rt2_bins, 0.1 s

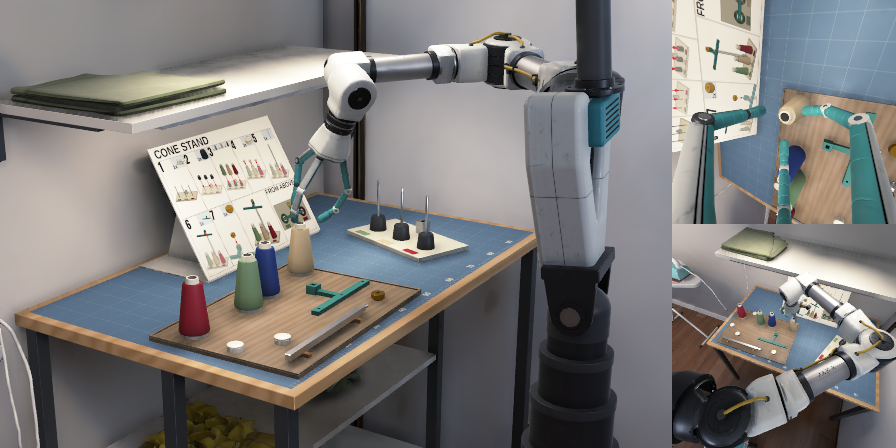R 626 -252 144, 40 -6 -91, -79 49 -37, 63, tips 0 -38 199, 33 19 199, -32 19 199. Camera -315 1637 772, 40 -87 -30, -91 -42 0

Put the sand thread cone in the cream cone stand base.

0 130 128 119 128 128 128 174 128 130 128 127 127 128 129 127 128
